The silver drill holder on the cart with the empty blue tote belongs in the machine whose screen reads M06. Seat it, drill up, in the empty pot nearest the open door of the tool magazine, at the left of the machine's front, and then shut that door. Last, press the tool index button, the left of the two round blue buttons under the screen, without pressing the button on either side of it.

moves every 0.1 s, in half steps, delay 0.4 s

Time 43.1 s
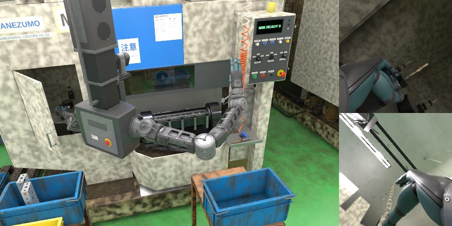C527 R586613602503467594497406467096t515488623i521606624m504606625r487607622e534675498 L241740773484500599599500516041t516481624i524425626m507425625r490458560e316722654

hold
hold
L500502500
L499502498
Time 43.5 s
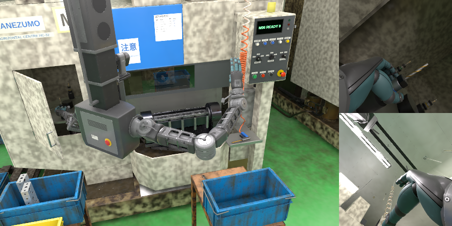C527 R586613602503467594497406467096t515488623i521606624m504606625r487607622e534675498 L241740773484500599599500516041t515482624i524426625m507425626r490460566e316722654

hold
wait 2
L506500482
L510500463
L511504438500498500500
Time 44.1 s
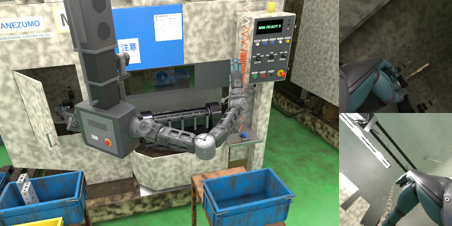C527 R586613602503467594497406467096t515488623i521606624m504606625r487607622e534675498 L241740773484500599599500516041t515482624i524426625m507425626r490460566e316722654

L512500424
L516494408501500502500e512562397
L521490395502502506500
L531478395503504513500
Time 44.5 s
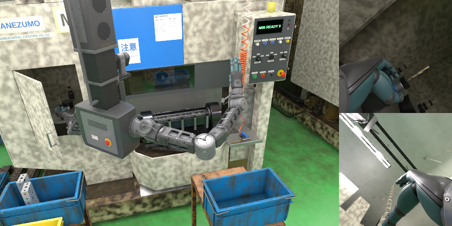C527 R586613602503467594497406467096t515488623i521606624m504606625r487607622e534675498 L243740768484500599599500516041t515482624i524426625m507425626r490460566e317727649

L542462407507506520500
L551446425512510527500
L559438439514512532500
L562434450516510534500e505504432
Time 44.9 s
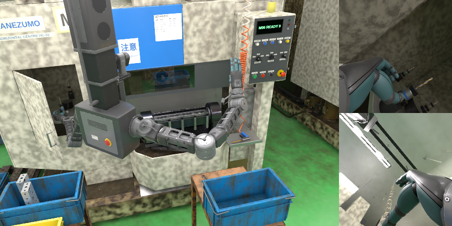C527 R586613602503467594497406467096t515488623i521606624m504606625r487607622e534675498 L247739748485499599599502516041t515481624i524426625m507425626r490460566e320740628

L563432454517510535500
L565430456518510537500
L565430456520510536500
L565430456519508534500
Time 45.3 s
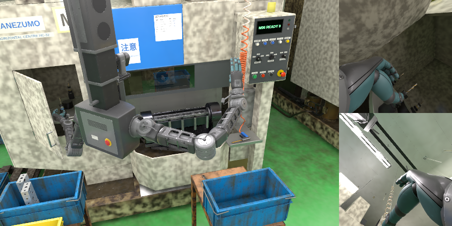C527 R586613602503467594497406467096t515488623i521606624m504606625r487607622e534675498 L258728733492490599597521510041t515481624i524426625m507425626r490460566e324746609

L565430456520506533500
L566430454521506534500
L565432453523504533500e475472464
L564432448524504532500
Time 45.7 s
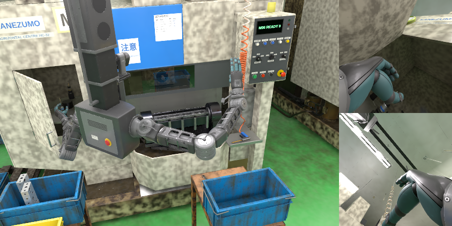C527 R586613602503467594497406467096t515488623i521606624m504606625r487607622e534675498 L271713723502477597590544509041t515481624i524426625m507425626r490460566e319742595

L562432447524502532500
L563438441524502532500
L559442434525502529500
L556450426525504529500
